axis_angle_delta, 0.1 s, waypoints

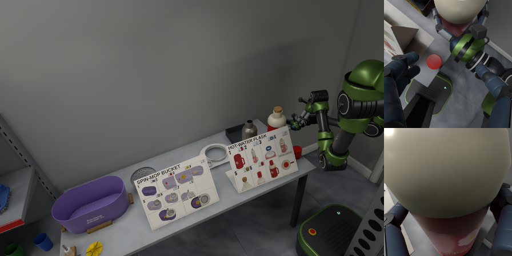R 617 67 152, 73 64 -24, 66 -75 1, 108, tips 0 -62 146, 12 63 147, -12 63 147. L 472 18 276, 33 17 -93, 41 -91 -2, 88, tips 0 53 145, 12 -52 147, -12 -52 146. Base. Camera -336 1094 1205, 74 -31 -60, -47 -87 -14

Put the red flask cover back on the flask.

right position: 0.0 0.1 0.1; rotation: 0.16 0.43 0.89 0.4; gripper: 9.3; thumb: 0.0 4.0 0.0; index: 0.0 -2.9 0.2; middle: 0.0 -3.3 0.1
left position: -4.9 -0.9 -4.7; rotation: 0.07 -0.32 0.95 4.8; gripper: 8.9; thumb: 0.0 0.0 0.0; index: 0.0 0.0 0.0; middle: 0.0 0.0 0.0
base: 0.0 0.0 0.0
